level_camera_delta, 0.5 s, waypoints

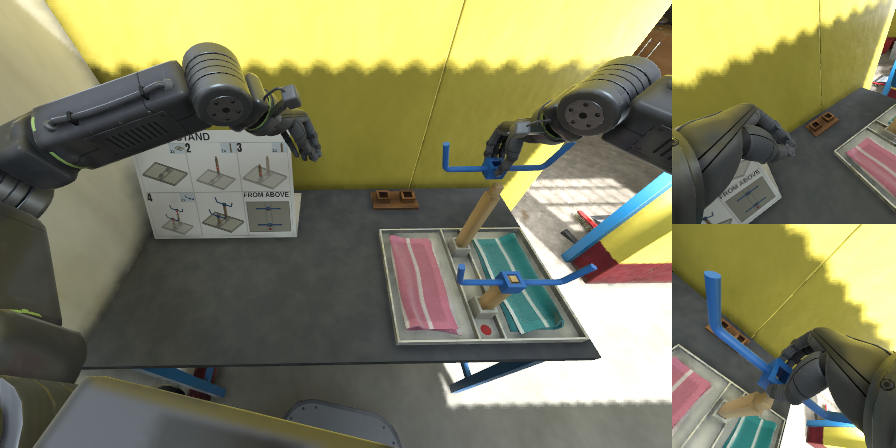R 320 314 422, 1 100 3, -2 -3 100, 29, tips 13 17 105, 18 58 106, 3 59 105, -10 58 102, -23 55 92. L -42 283 408, 42 90 -7, -17 0 -99, 0, tips 13 -37 105, 18 -45 106, 4 -42 105, -11 -42 102, -23 -44 92. Base. Camera 609, 0 77 64, 100 0 0

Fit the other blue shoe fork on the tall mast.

R517492481500497500485t500521494i500488497m500495499r500497499l500501500 L500500500500500500500t501496498i500503499m500502499r500500500l500500500 B500500500
